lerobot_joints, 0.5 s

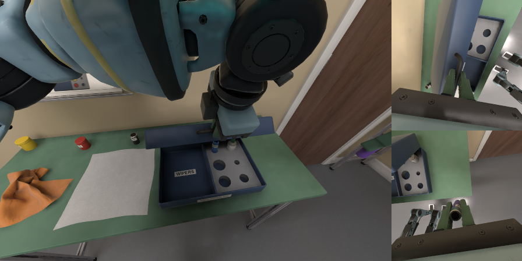R joints 148 83 -84 126 105 -100 29, 394 -378 251, 25 8 -97, 27 -96 -1, 17. L joints 144 4 -84 100 94 -99 16, 436 -49 250, 34 6 -94, -93 -16 -34, 10. Torso joints 346. Base. Head 0 44. Camera 216 0 460, 72 0 -69, 0 -100 0
{"right_j1.pos": 147.5, "right_j2.pos": 83.3, "right_j3.pos": -84.5, "right_j4.pos": 125.8, "right_j5.pos": 104.7, "right_j6.pos": -100.2, "right_j7.pos": 29.3, "right_grip.pos": 16, "left_j1.pos": 143.6, "left_j2.pos": 3.9, "left_j3.pos": -83.9, "left_j4.pos": 100.2, "left_j5.pos": 94.0, "left_j6.pos": -99.2, "left_j7.pos": 15.6, "left_grip.pos": 9, "t1.pos": 345.8, "forward.pos": 0.0, "left.pos": 0.0, "turn_left.pos": 0.0, "pan.pos": 0.1, "tilt.pos": 44.0}

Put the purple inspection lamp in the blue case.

{"right_j1.pos": 147.4, "right_j2.pos": 83.4, "right_j3.pos": -84.5, "right_j4.pos": 125.7, "right_j5.pos": 104.7, "right_j6.pos": -100.2, "right_j7.pos": 29.2, "right_grip.pos": 10, "left_j1.pos": 143.6, "left_j2.pos": 3.3, "left_j3.pos": -83.6, "left_j4.pos": 77.9, "left_j5.pos": 91.9, "left_j6.pos": -100.2, "left_j7.pos": -6.0, "left_grip.pos": 0, "t1.pos": 346.0, "forward.pos": 0.0, "left.pos": 0.0, "turn_left.pos": 0.0, "pan.pos": 0.1, "tilt.pos": 44.0}
